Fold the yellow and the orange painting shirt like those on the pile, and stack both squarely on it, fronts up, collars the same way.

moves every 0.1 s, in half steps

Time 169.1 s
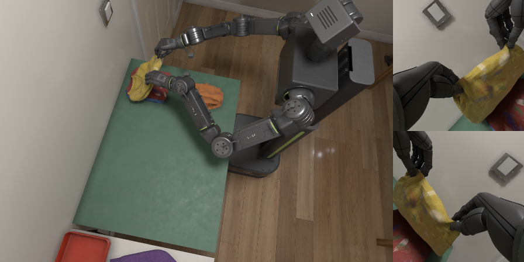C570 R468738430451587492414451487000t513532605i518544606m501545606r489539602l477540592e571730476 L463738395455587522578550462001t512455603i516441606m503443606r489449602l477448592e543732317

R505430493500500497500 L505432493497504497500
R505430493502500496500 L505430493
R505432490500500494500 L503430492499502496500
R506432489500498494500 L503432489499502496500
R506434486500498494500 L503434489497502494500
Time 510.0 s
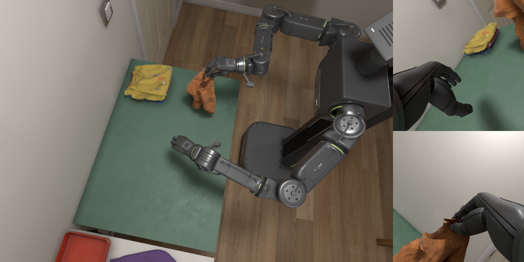C570 R523698378433574499426433499000t513531605i518544606m501542607r489539603l477540592e594693451 L500738316487598512574518436049t513491605i517430605m503429605r489429602l477430593e591701266

hold
hold
hold
hold
hold
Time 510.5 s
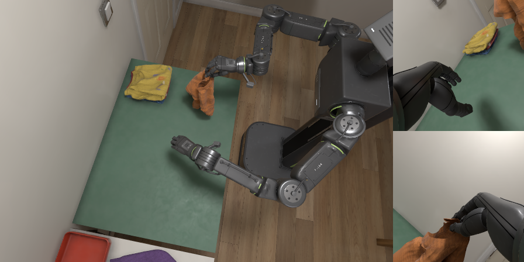C570 R523698378433574499426433499000t513531605i518544606m501542607r489539603l477540592e594693451 L500738316487598512574518436049t513491605i517430605m503429605r489429602l477430593e591701266

hold
hold
hold
hold
hold
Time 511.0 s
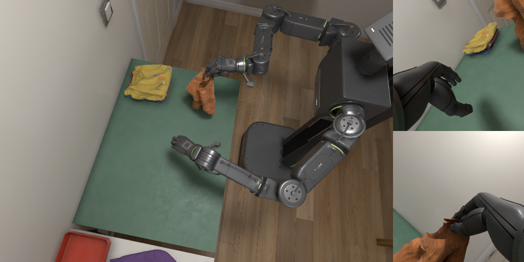C570 R523698378433574499426433499000t513531605i518544606m501542607r489539603l477540592e594693451 L500738316487598512574518436049t513491605i517430605m503429605r489429602l477430593e591701266

hold
hold
hold
hold
hold
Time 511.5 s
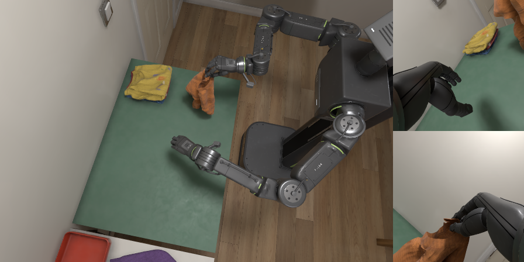C570 R523698378433574499426433499000t513531605i518544606m501542607r489539603l477540592e594693451 L500738316487598512574518436049t513491605i517430605m503429605r489429602l477430593e591701266

hold
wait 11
R503494503e500496500 L504492502e496492504
R503482503e500484500 L504482502e496482504
R504466502e500468500 L504466502e496466504
R504450502e500452500 L504450502e496454504
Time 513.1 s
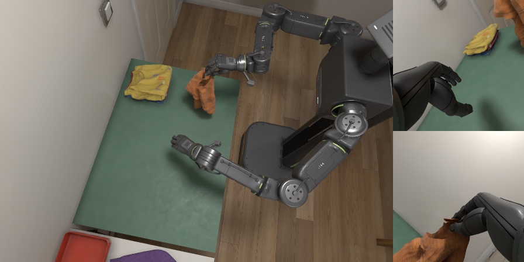C570 R523695378433574499426433499000t513531605i518544606m501542607r489539603l477540592e594691451 L500735316487598512574518436049t513491605i517430605m503429605r489429602l477430593e591698266

R503436500e499442499 L503436500e496442504
R503428500e499436499 L501428501e496438504
R503430500e499438499 L501430501e496440504
R503438503e500442500 L503436503e496444504
R503442503e500446500 L504440502e496446504
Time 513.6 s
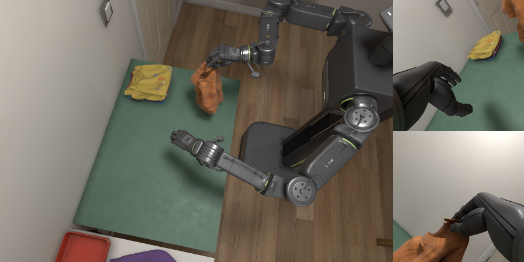C570 R523681378433574499426433499000t513531605i518544606m501542607r489539603l477540592e594678451 L500721316487598512574518436049t513491605i517430605m503429605r489429602l477430593e591685266

R503442503e500444500 L504442502e496446504
R504442502e500446500 L504444502e496446504
R504444502e500446500 L504444502e496446504
R504444502e500446500 L503444503e496446504
R503450503e500450500 L503450503e496450504
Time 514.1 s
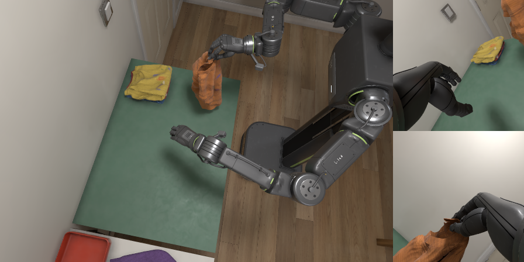C570 R523669378433574499426433499000t513531605i518544606m501542607r489539603l477540592e594666451 L500709316487598512574518436049t513491605i517430605m503429605r489429602l477430593e591673266

R503462503e501458501 L503462503e497456506
L504478502
hold
L503496500
hold
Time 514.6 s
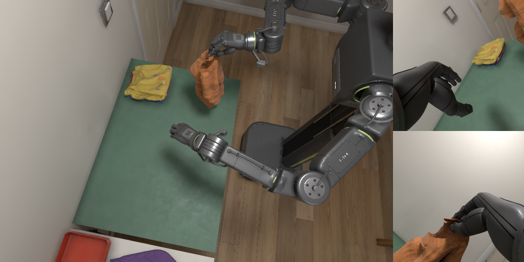C570 R523666378433574499426433499000t513531605i518544606m501542607r489539603l477540592e594661451 L500706316487598512574518436049t513491605i517430605m503429605r489429602l477430593e591668266

hold
R504496502
hold
hold
B500505500
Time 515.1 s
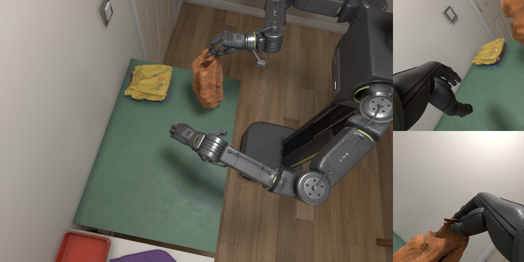C570 R523666378433574499426433499000t513531605i518544606m501542607r489539603l477540592e594661451 L500706316487598512574518436049t513491605i517430605m503429605r489429602l477430593e591668266

B501514500
B502524500
B503534500
B504542501
B505549501
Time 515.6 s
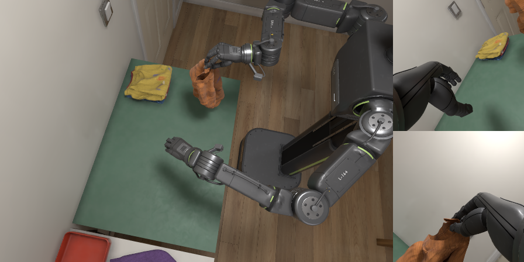C570 R518666362433574499426433499000t513531605i518544606m501542607r489539603l477540592e590661437 L495706300487598511575518436049t513491605i517430605m503429605r489429602l477430593e587668252

B505554501
B505557500
B505557500
B505555501
B504552501
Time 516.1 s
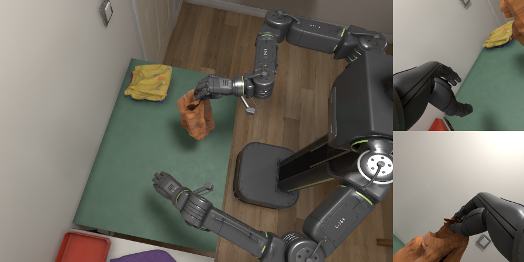C570 R509666332433574499426433499000t513531605i518544606m501542607r489539603l477540592e581661408 L487706270487598512575518436049t513491605i517430605m503429605r489429602l477430593e579668223

B504547501
B504540500
B503531500
B502521500
B501511500
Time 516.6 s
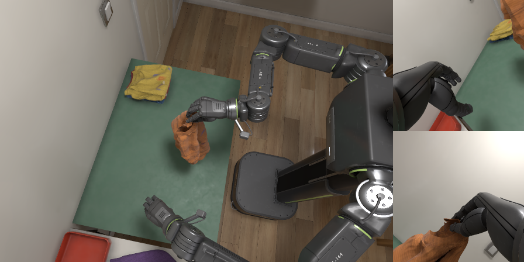C570 R504666315433574499426433498000t513531605i518544606m501542607r489539603l477540592e576661389 L482706253487598512575518436049t513491605i517430605m503429605r489429602l477430593e574668204

hold
hold
hold
hold
hold
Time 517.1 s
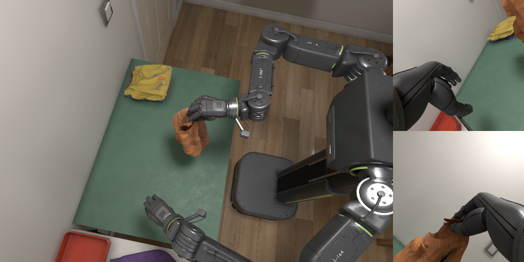C570 R505666316433574499426433499000t513531605i518544606m501542607r489539603l477540592e576661388 L482706253487598512575518436049t513491605i517430605m503429605r489429602l477430593e573668203

hold
hold
hold
hold
hold
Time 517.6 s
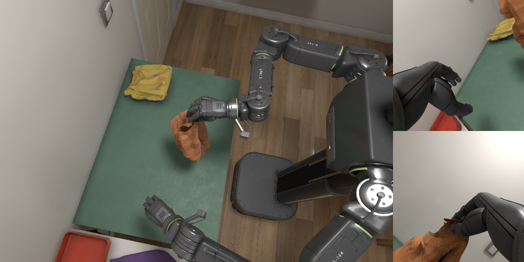C570 R505666316433574499426433499000t513531605i518544606m501542607r489539603l477540592e576661388 L482706253487598512575518436049t513491605i517430605m503429605r489429602l477430593e573668203

R503498500
hold
hold
hold
hold
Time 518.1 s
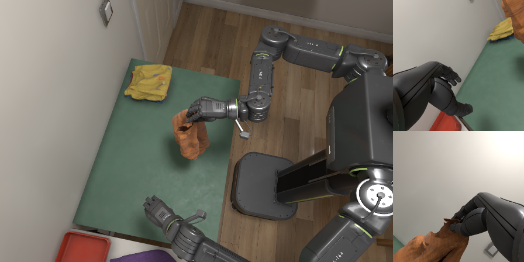C570 R505666315433574499426433499000t513531605i518544606m501542607r489539603l477540592e575661388 L482706253487598512575518436049t513491605i517430605m503429605r489429602l477430593e573668203

hold
hold
hold
hold
hold
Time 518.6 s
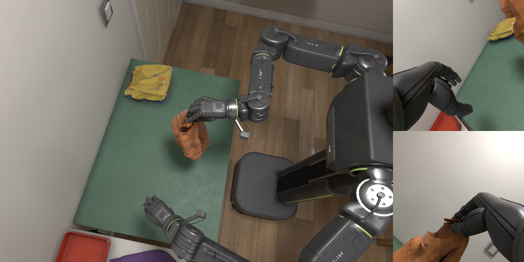C570 R505666315433574499426433499000t513531605i518544606m501542607r489539603l477540592e575661388 L482706253487598512575518436049t513491605i517430605m503429605r489429602l477430593e573668203

hold
hold
hold
hold
hold
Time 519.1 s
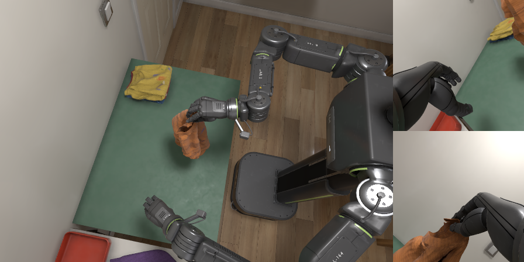C570 R505666315433574499426433499000t513531605i518544606m501542607r489539603l477540592e575661388 L482706253487598512575518436049t513491605i517430605m503429605r489429602l477430593e573668203

hold
hold
hold
hold
hold
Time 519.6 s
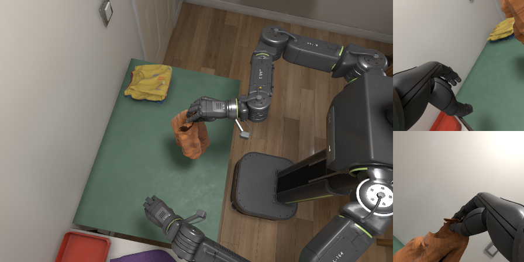C570 R505666315433574499426433499000t513531605i518544606m501542607r489539603l477540592e575661388 L482706253487598512575518436049t513491605i517430605m503429605r489429602l477430593e573668203

hold
hold
hold
hold
hold
hold
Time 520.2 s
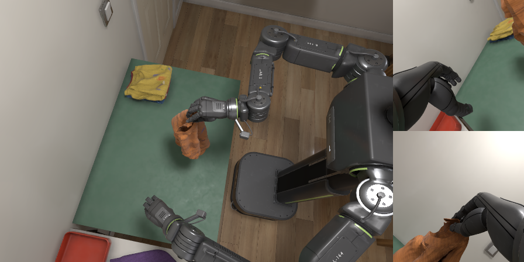C570 R505666315433574499426433499000t513531605i518544606m501542607r489539603l477540592e575661388 L482706253487598512575518436049t513491605i517430605m503429605r489429602l477430593e573668203

hold
hold
hold
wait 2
L504498504501500499500t500503500i500498500m500498500r500498500l499495499
L505496506504498496500t500508500i500492500m500492500r500492500l500492497
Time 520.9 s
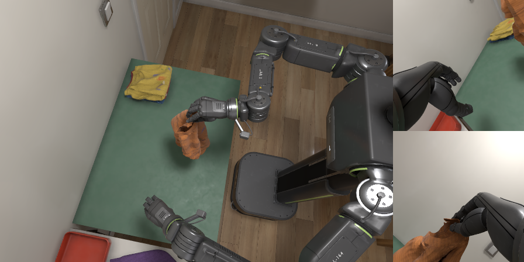C570 R505666315433574499426433499000t513531605i518544606m501542607r489539603l477540592e575661388 L482706253487598512575518436052t513493605i517429605m503428605r489428602l477428593e573668203

L508496512507496493500t500510500i500490500m500490500r500490500
L509494516512494489500l500493498
L512494522516492485500m500497500l499494498
L513494526519490482500l499494498
L516494529522488480500
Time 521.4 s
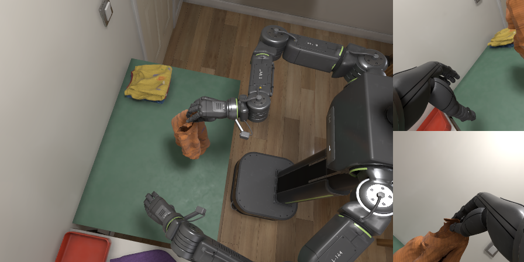C570 R505666315433574499426433499000t513531605i518544606m501542607r489539603l477540592e575661388 L484705257496598522580517442070t513502605i518420605m503420605r489419602l477419589e573668204

L517494533525486477500
L518494535529486476500
L520494539534484475500
L520494539535484473500
L521492541536484475500
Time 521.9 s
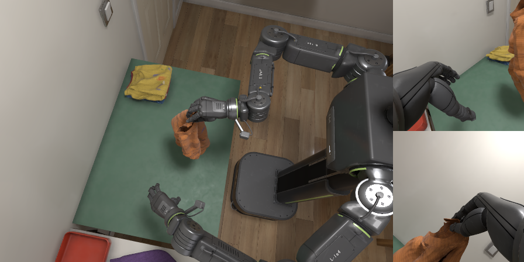C570 R505666315433574499426433499000t513531605i518544606m501542607r489539603l477540592e575661388 L488704265509590544588513455070t513502605i518420605m503420605r489419602l477419589e572670205

L521492541538484476500
L524494541538484476500
L522494539539484478500
L522496539538486479500
L521496538538486482500
